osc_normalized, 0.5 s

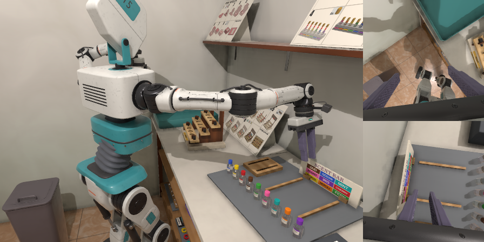R 398 -713 953, -6 -26 -96, -89 46 -7, 30. L 349 267 1116, 0 0 -100, 50 -86 0, 128. Base. Camera -513 -833 1407, 71 60 -36, 64 -77 -1

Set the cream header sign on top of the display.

[-0.141, -0.075, 0.002, 0.000, 0.001, -0.062, 0.53, -0.030, 0.038, -0.001, 0.000, 0.001, 0.029, -1.00, 0.000, 0.000, 0.073]
